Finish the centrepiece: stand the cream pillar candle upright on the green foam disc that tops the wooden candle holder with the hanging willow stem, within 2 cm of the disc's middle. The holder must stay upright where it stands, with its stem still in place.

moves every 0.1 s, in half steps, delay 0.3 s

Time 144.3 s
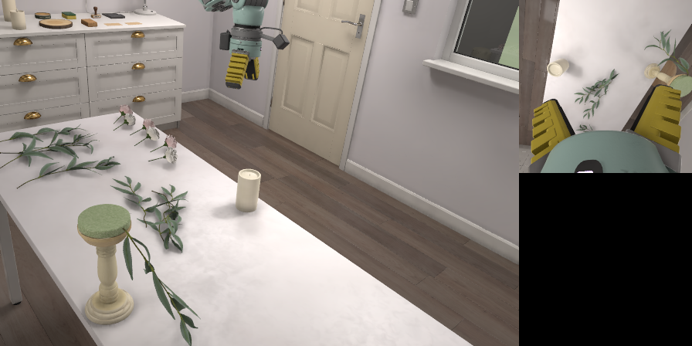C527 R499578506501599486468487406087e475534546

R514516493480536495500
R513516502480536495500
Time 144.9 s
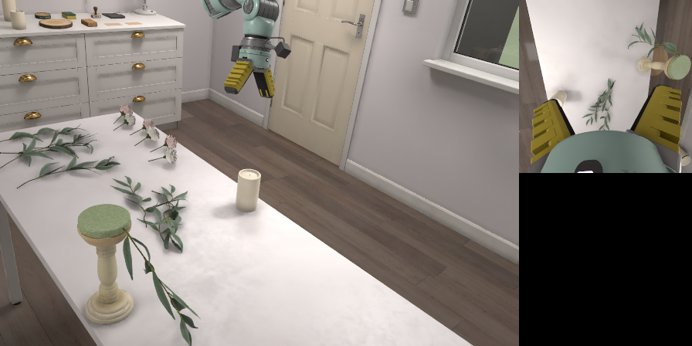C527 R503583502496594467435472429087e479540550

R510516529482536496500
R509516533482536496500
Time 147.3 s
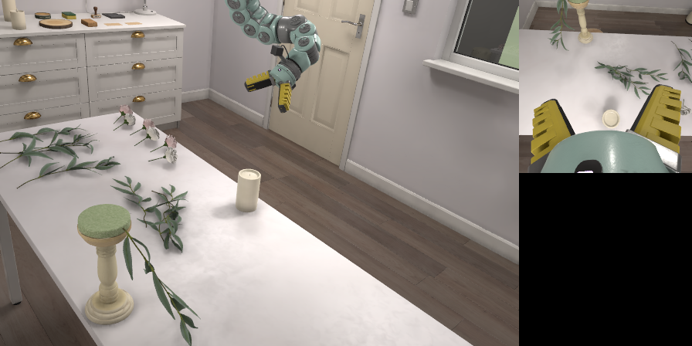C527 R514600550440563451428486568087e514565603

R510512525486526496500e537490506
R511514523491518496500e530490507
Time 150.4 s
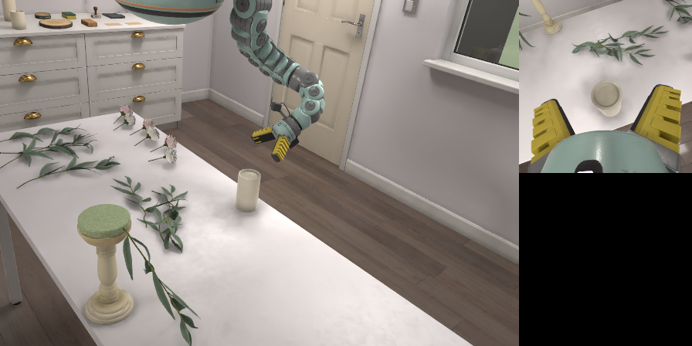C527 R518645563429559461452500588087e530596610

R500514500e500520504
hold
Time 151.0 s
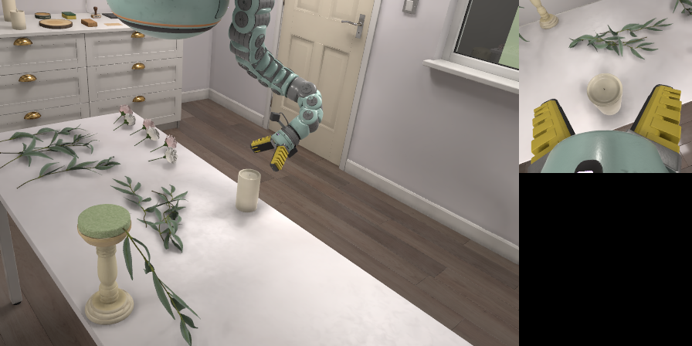C527 R518651562429559461452500588087e530605611

hold
hold
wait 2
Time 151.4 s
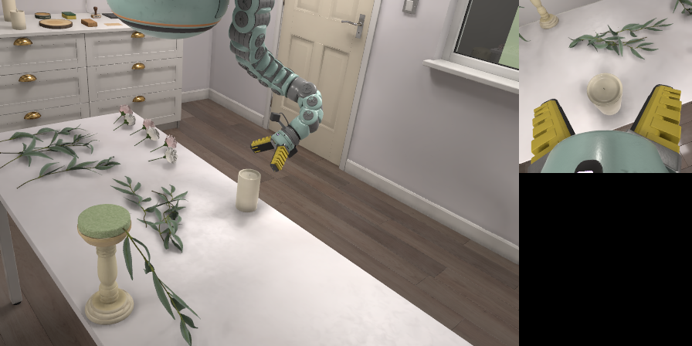C527 R518651563429559461452500588087e530605611

hold
R500504500
R498516499
R495530496e505506494
R493542492e505512489
R491548491
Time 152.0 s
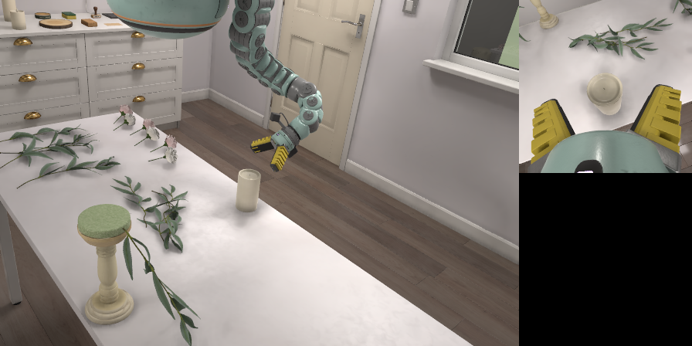C527 R518652563429559461452500588087e530605611

R483546490
R477542487
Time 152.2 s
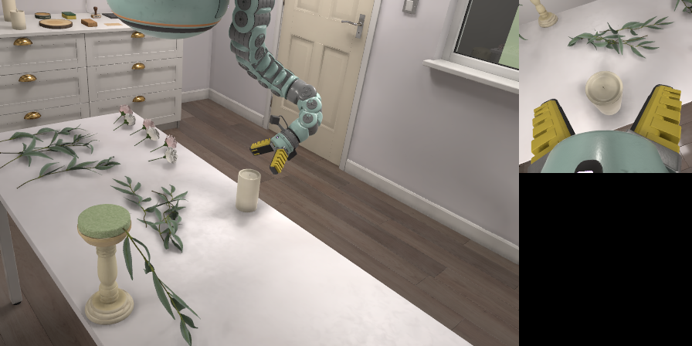C527 R518655562429558461452500588087e530606610

R474536485
R474526485
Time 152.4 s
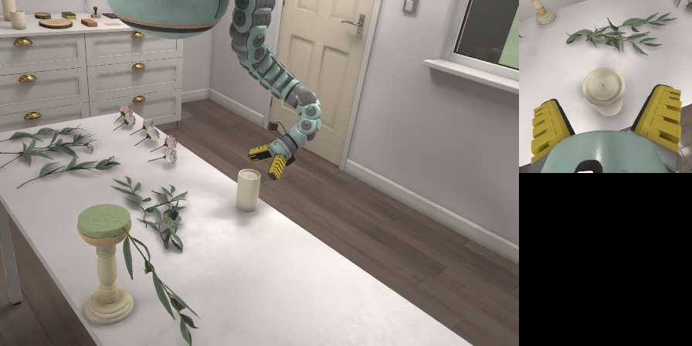C527 R517660561429558461452500588087e530608608

R480518491
R487512494
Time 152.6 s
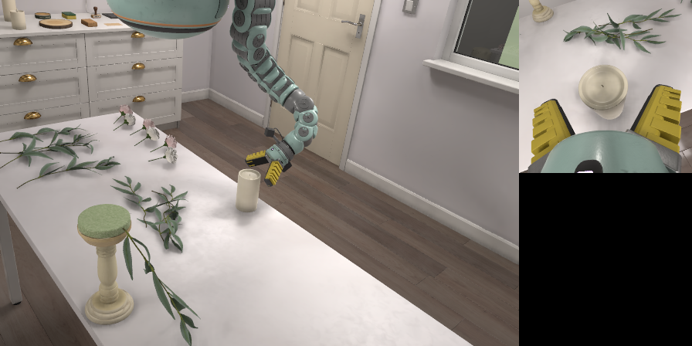C527 R515664560429558461452500588087e529611606

R494506495
hold
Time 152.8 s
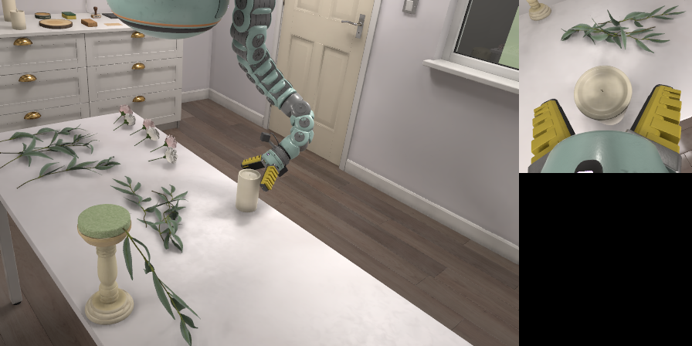C527 R512667558429558461452500588087e527613604

hold
hold
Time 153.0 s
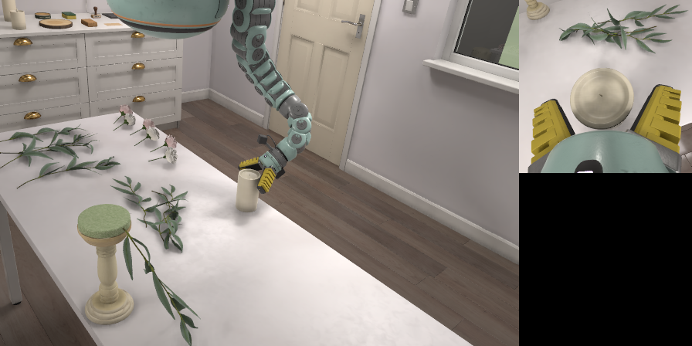C527 R510668558429558461452500588087e527614604

R500500500500500500460
R500500500500500500460
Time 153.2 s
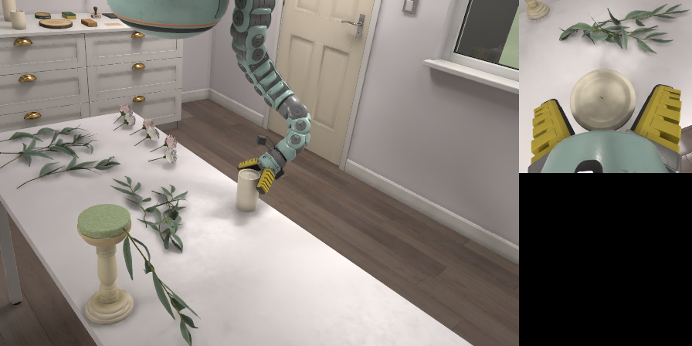C527 R510669557429558461452500588087e526614604

R500500500500500500460
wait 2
R500500500500500500460
R500500500500500500460
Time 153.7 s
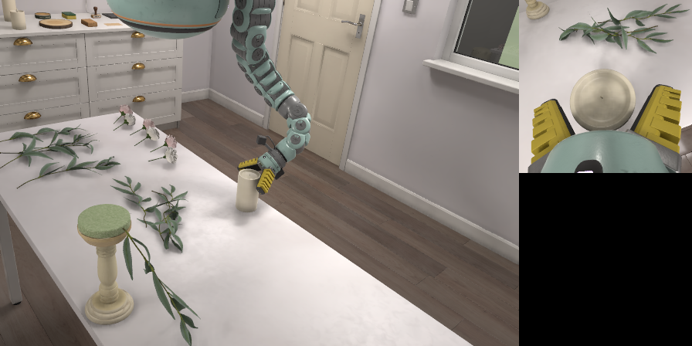C527 R510669557429559461452500588087e526614604

R499500502500500500460
R499500502500500500490
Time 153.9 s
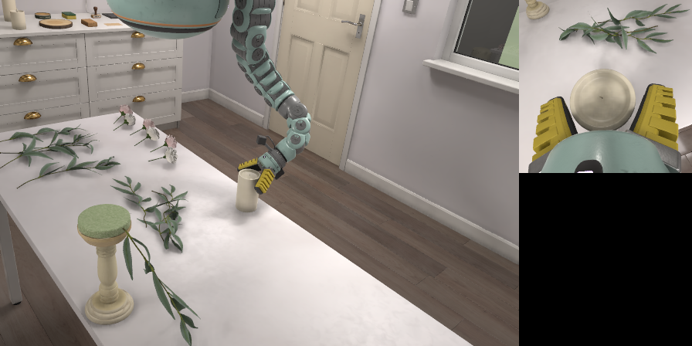C527 R510669557429559461452500588077e526614604

R499500502500500500490
R500492500500500500490
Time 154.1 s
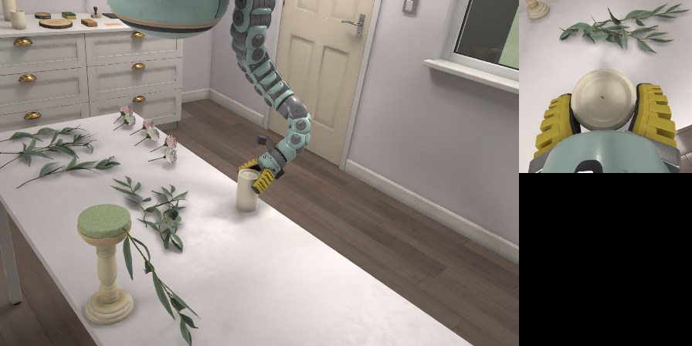C527 R510668557429559461452500588068e526614604

R500480500
R500462496
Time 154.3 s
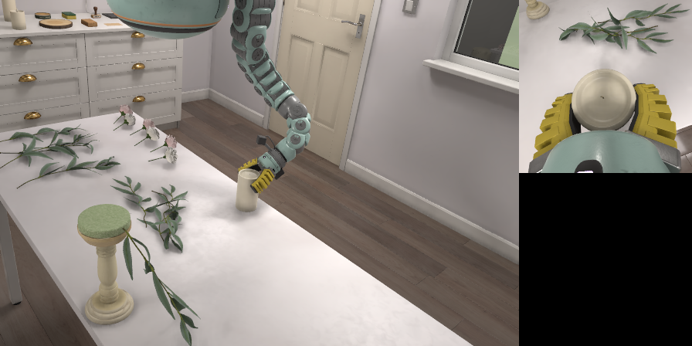C527 R510669557429559461452500588062e526614604

R499444493
R493426483e500468518
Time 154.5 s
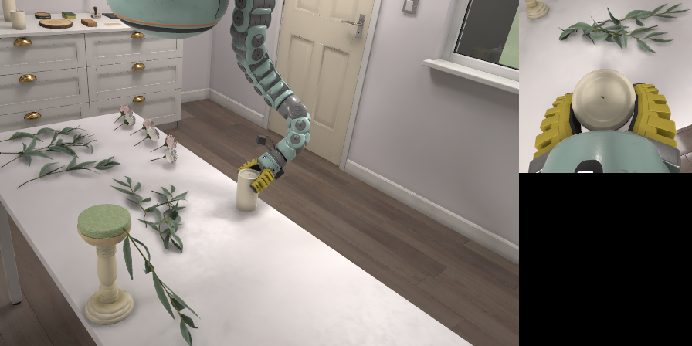C527 R510668557429559461452500588061e526614604

R481412469499498502500e501464512
R468412451499496502500e496470498
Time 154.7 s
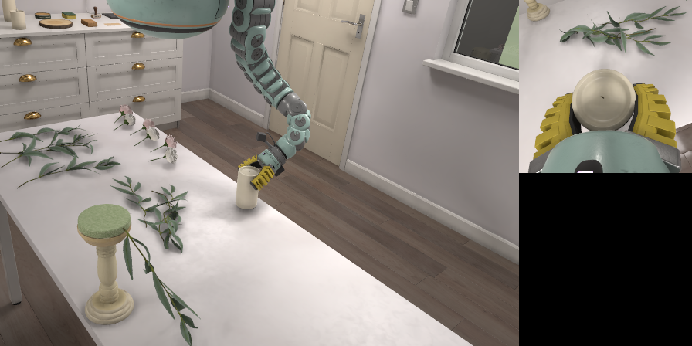C527 R510666558429559461452500588061e526612606

R459422436499490502500e491482487
R456432426499486502500e490490475
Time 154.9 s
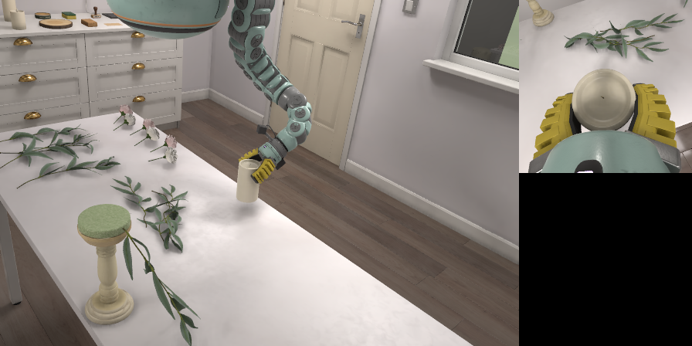C527 R509658556430560461452500588061e526609608

R451438421499484502500e491494467
R452440420497482501500e497494459
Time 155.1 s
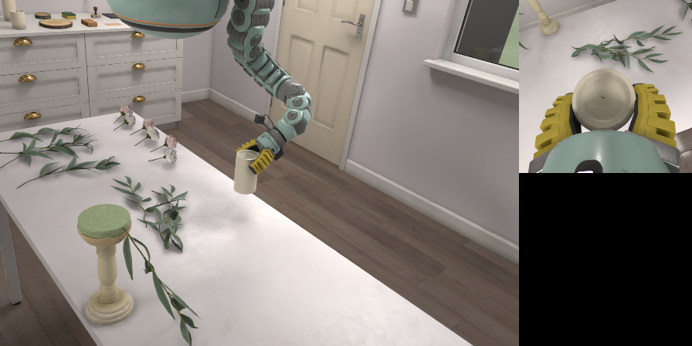C527 R506648552430560461451500587061e525605608

R454442420499482502500
R455442419500482500500
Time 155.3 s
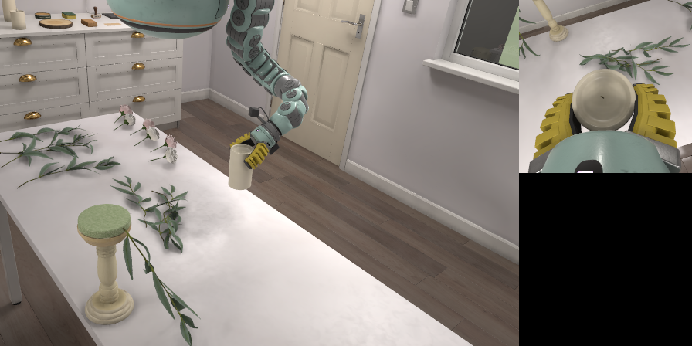C527 R502642544432560457447500585061e525604605

R453442418498484499500
R454442416498484499500
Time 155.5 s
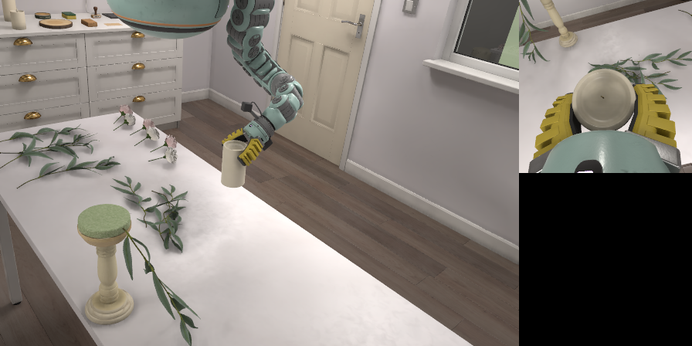C527 R496635536435560453442500582061e524603601

R453442418498484499500
R453440418498482499500
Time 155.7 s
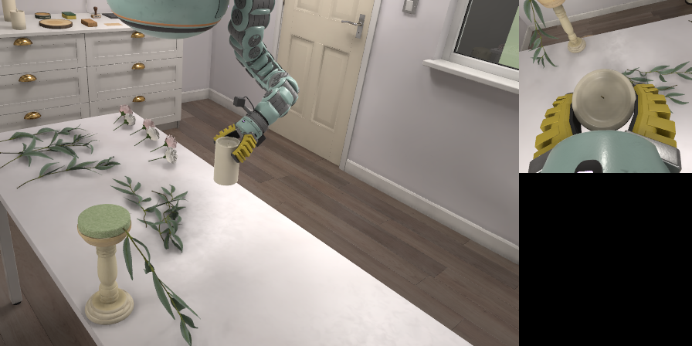C527 R492630528437560450437499578061e525603595

R453440418497482501500
R454440416499482502500
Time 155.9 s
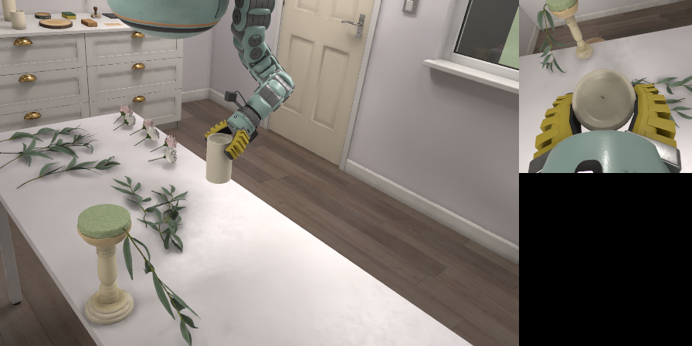C527 R487624520440560447434500575061e525602587

R454440416500482500500
R453444413498482499500
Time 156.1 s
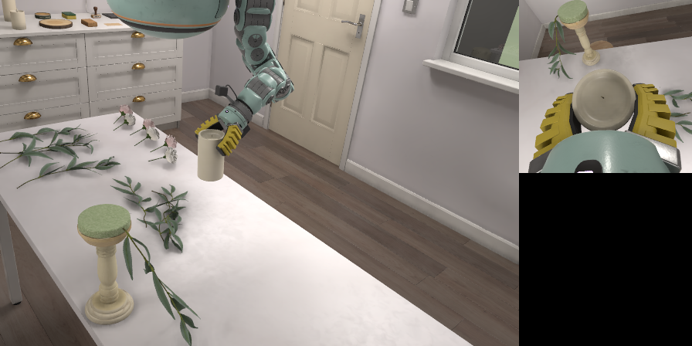C527 R481618512443560443430500571061e524601578

R449448412498482499500
R447454411498482499500
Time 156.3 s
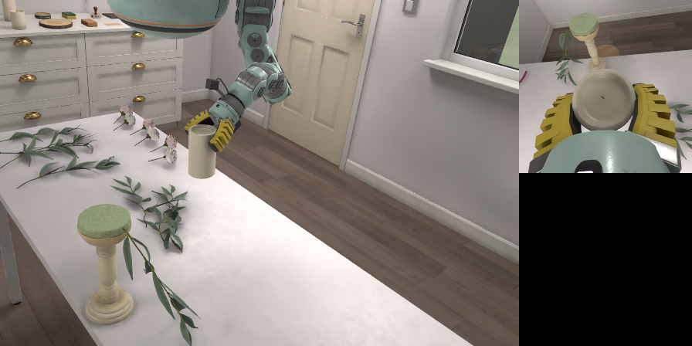C527 R476612504446559440426500567061e521599568

R445462410498482499500
R444472409498484499500
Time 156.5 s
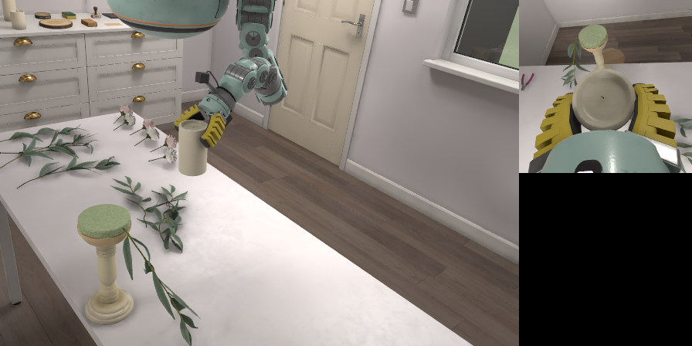C527 R473607497449559438423500563061e517597558

R444480407500484500500
R446486408498484499500
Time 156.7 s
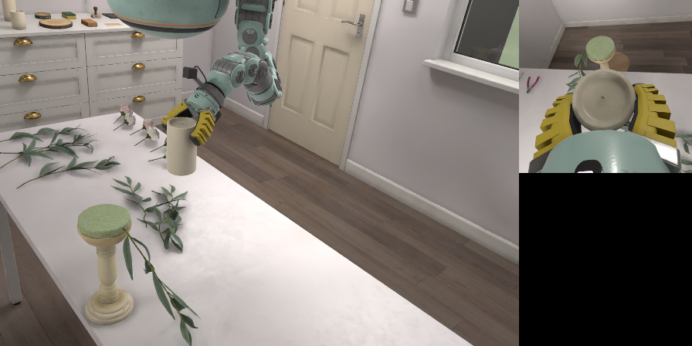C527 R466602486453559434418500558061e511594549

R450492414499484497500
R455496423499484497500
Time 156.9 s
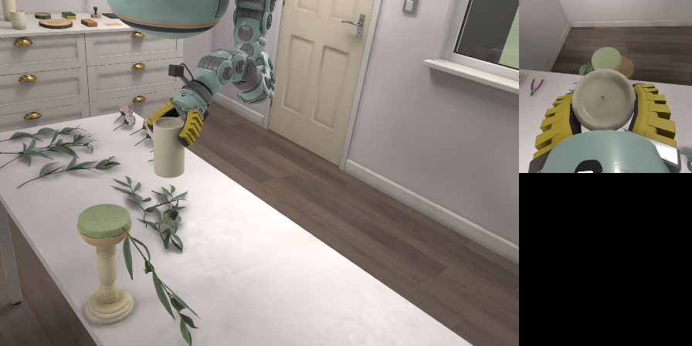C527 R460599477457559432415500553061e503590541

R457498431501486498500
R462502440498490499500
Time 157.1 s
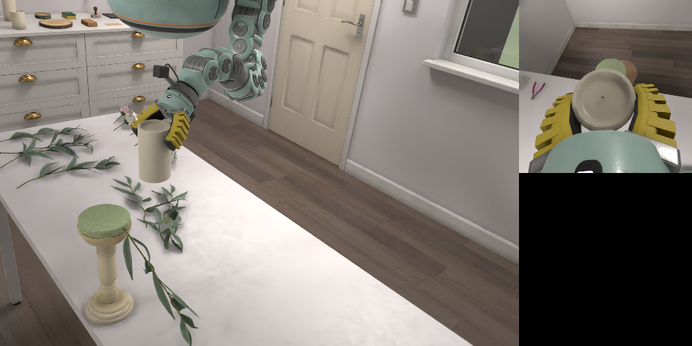C527 R454598467460559429413499549061e495587534

R500498500500500500500
hold
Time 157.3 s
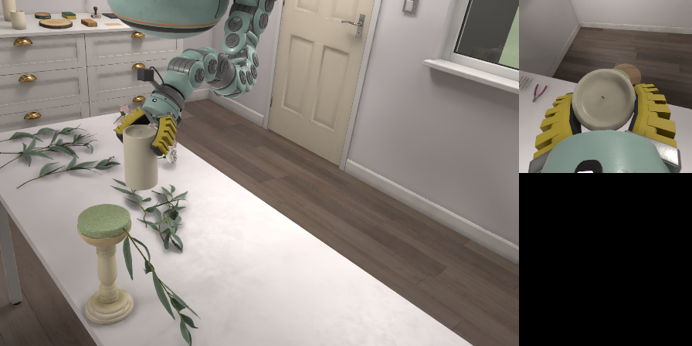C527 R450598459464559428410499544061e487584529

hold
hold
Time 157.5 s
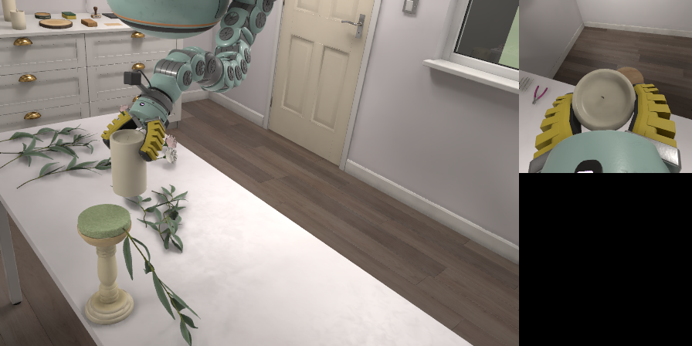C527 R445598452467558426409499541061e480580526

hold
R502502501
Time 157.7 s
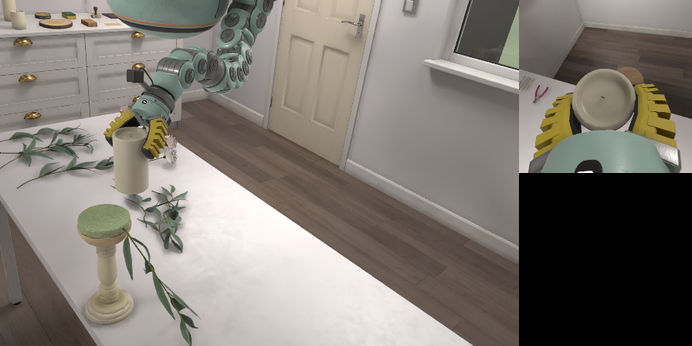C527 R447597455466558426409499541061e484582528

R496502494500502500500
R489502486500504500500
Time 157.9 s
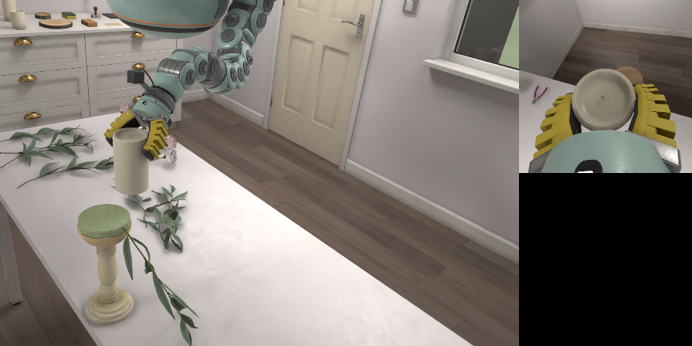C527 R447597455465558427409499542061e483582528

R482502478500508500500
R477502474500510500500
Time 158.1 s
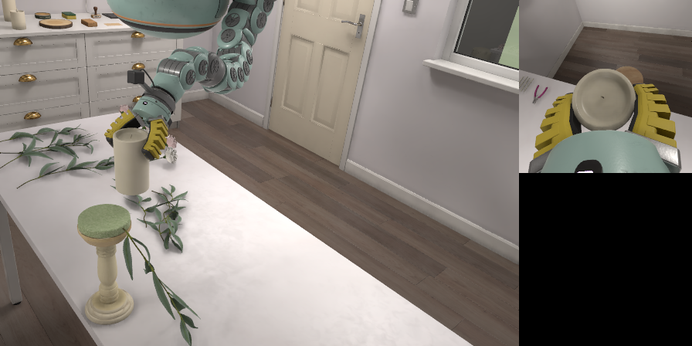C527 R447598455466559427409499542061e483582528

R475504468500510500500
R473506467500510500500
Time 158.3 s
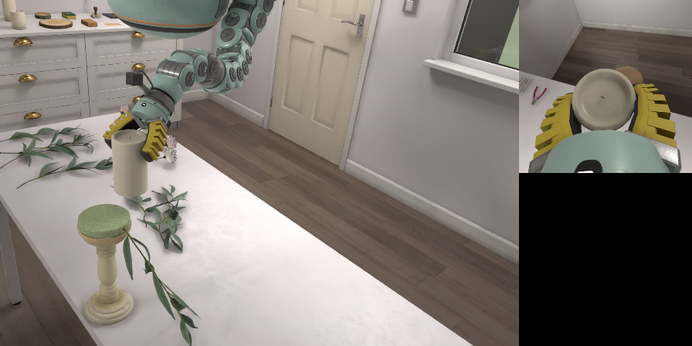C527 R447598454465559427410499543061e483581527

R474506470498510499500
R479510474500510500500
